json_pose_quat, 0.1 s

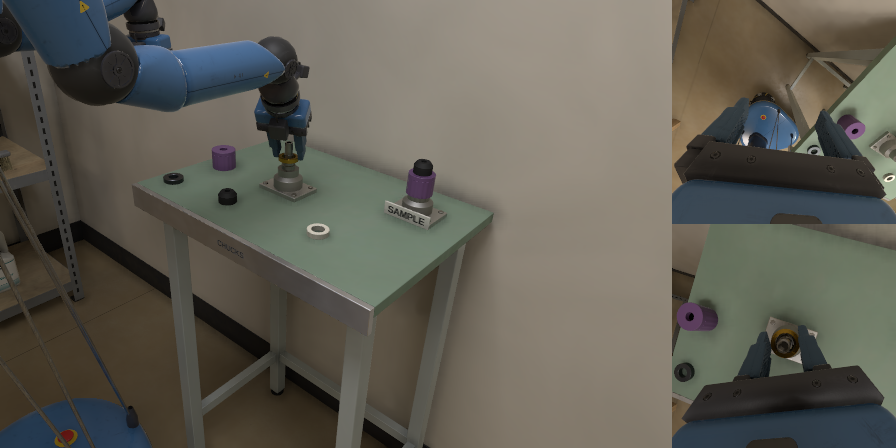R 582 13 87, 34 34 -88, 70 -71 0, 40. L 435 372 131, 8 -1 -100, 64 -76 6, 94. Base. Camera 75 -839 464, 53 70 -48, 82 -57 6
{"right": {"position": [0.582, 0.013, 0.087], "rotation": [0.096, -0.897, -0.365, -0.231], "gripper": 0.040}, "left": {"position": [0.435, 0.372, 0.131], "rotation": [0.017, 0.939, 0.343, 0.036], "gripper": 0.094}, "base": [0.000, 0.000, 0.000]}

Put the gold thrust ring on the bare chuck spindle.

{"right": {"position": [0.581, 0.013, 0.076], "gripper": 0.030}}
